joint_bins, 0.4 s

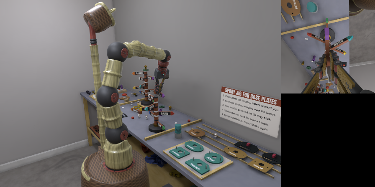R joints -32 -10 22 92 19 67 -69, 414 341 331, -4 34 -94, -100 -9 1, 10. Torso joints 96. Base. Camera -120 -1066 761, 26 92 -28, 96 -28 -5

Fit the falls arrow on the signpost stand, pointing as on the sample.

127 127 133 134 129 117 125 46 128 128 128 128
